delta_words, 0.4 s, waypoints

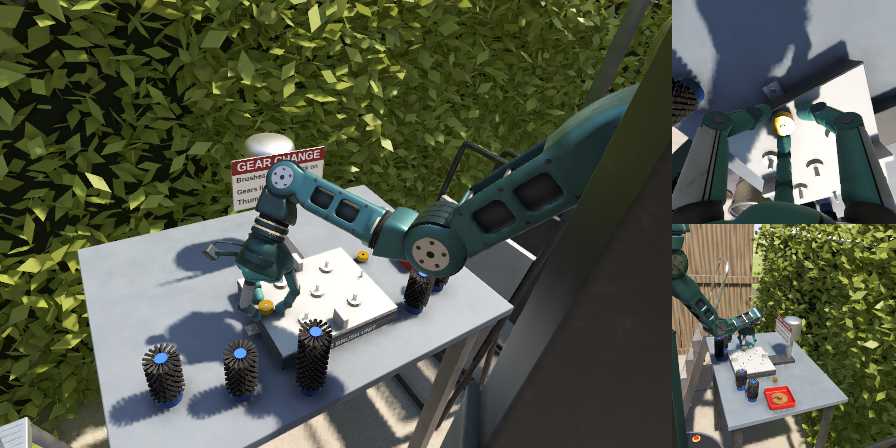R -77 569 536, 0 100 0, 47 0 88, 36, tips 0 -26 152, 23 13 152, -23 13 153. Base. Camera 624, 6 57 82, 100 -10 0

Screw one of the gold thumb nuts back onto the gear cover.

R right 2 up 1 tipaway 0 close 1t500500500i499500500m500499499 B500500500
